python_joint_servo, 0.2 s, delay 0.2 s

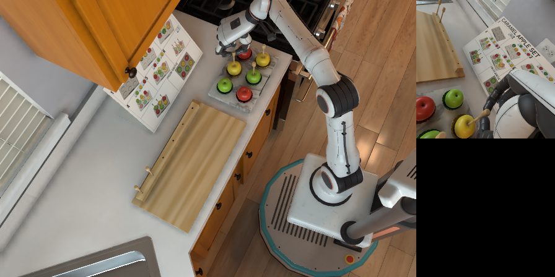R joints 44 21 75 10 90 -107, 578 -316 139, 1 1 -100, 87 49 1, 1, tips 24 49 154, 26 80 156, 10 64 89, -15 61 79, -31 59 72. Torso joints 408. Base. Camera 274 475 1460, 19 -30 -93, -93 -35 -8
arm.servo_j([0.775, 0.362, 1.310, 0.183, 1.578, -1.871])
arm.gripper.move(0.001)
arm.move_thumb(0.024, 0.049, 0.154)
arm.move_index(0.026, 0.080, 0.156)
arm.move_middle(0.010, 0.064, 0.089)
arm.move_ring(-0.015, 0.061, 0.079)
arm.move_little(-0.031, 0.059, 0.072)
torso.move(0.408)
base.move(0.000, 0.000, 0.000)

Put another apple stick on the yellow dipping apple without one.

arm.servo_j([0.775, 0.363, 1.292, 0.171, 1.595, -1.866])
arm.gripper.move(0.008)
arm.move_thumb(0.024, 0.043, 0.154)
arm.move_index(0.026, 0.087, 0.156)
arm.move_middle(0.010, 0.063, 0.092)
arm.move_ring(-0.015, 0.060, 0.082)
arm.move_little(-0.030, 0.058, 0.074)
